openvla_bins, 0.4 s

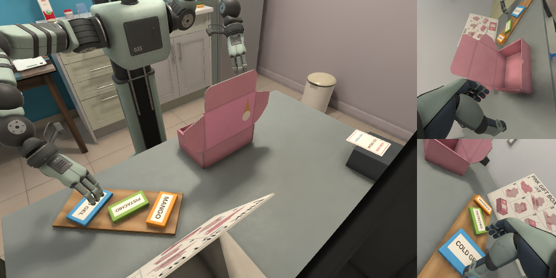R -313 129 600, 3 75 66, 93 22 -30, 77, tips 12 -6 104, 18 84 105, 3 84 105, -11 84 103. L 100 -237 825, 21 74 63, -2 -64 77, 60, tips 12 -3 104, 18 -76 105, 4 -76 105, -11 -76 102. Base. Camera 1379, -3 -76 -65

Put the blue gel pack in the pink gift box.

128 131 130 128 128 128 245 128 128 128 128 128 128 128 128 128 128 128 128 128 128 128 128 128 128 191 128 128 128 128 128 128 128 128 128 128 128 128 128 128 128
